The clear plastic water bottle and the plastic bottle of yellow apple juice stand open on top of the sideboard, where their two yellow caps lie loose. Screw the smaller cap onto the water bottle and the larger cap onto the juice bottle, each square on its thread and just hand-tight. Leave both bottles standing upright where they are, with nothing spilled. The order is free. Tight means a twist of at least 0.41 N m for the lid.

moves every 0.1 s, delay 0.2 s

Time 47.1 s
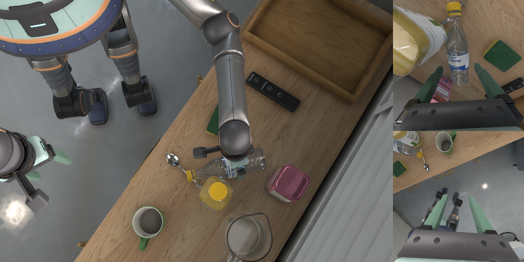C577 R428682273500600500413500451053e365634304 L522743284510599494477509597079e512702358

L503521499
L503529499
L503531499
L503528499
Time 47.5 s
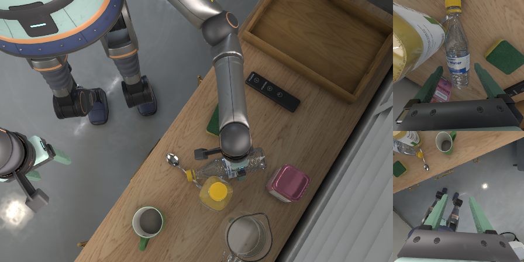C577 R428682273500600500413500451053e365634304 L523751283510599494477509597079e511704358

L503521499
L501511499
L500503500
hold
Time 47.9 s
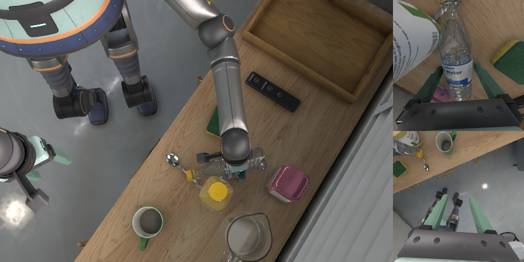C577 R428682273500600500413500451053e365634304 L524760283510599494477508597079e509706358

L501499500500500500495
hold
L500500500500500500495
hold
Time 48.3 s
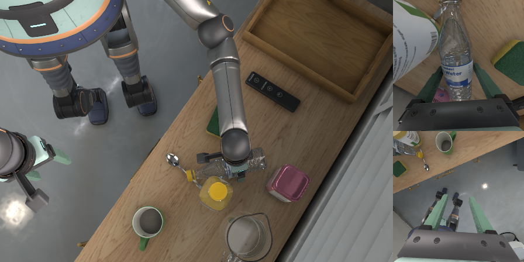C577 R428682273500600500413500451053e365634304 L524760283510599494478509597074e509706358

L500500500500500500495
hold
L500500500500500500495
hold
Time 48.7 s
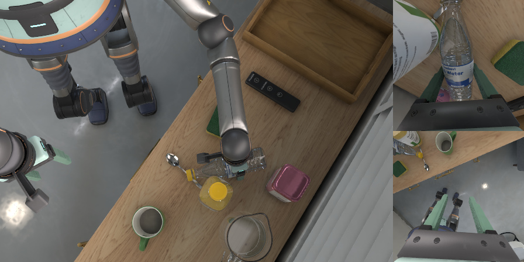C577 R428682273500600500413500451053e365634304 L524760283510599494478509597064e509706358

L500500500500500500495
hold
L500500500500500500495
L500500500500500500495
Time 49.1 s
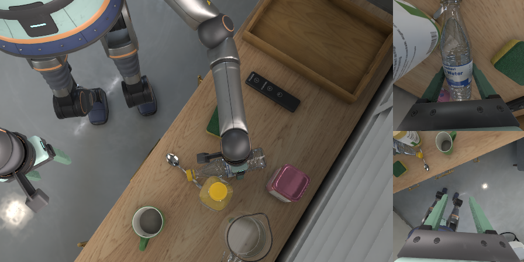C577 R428682273500600500413500451053e365634304 L524760283510599494478509597060e509706358

L500500500500500500504
hold
hold
L499500500500500500504
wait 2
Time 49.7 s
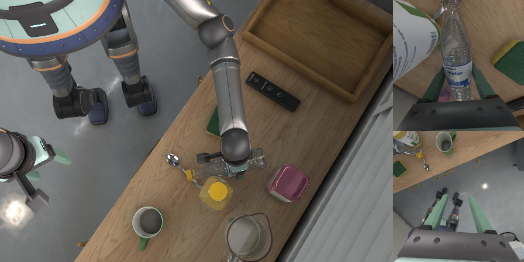C577 R428682273500600500413500451053e365634304 L524760283510599494478509597058e509706359

R500500500500496500500 L498493502499500504500
R499501500500491500500 L496485505498500509500
R499501500500488500500 L496480506497500513500
R499500500500484500500 L494477506496499516500
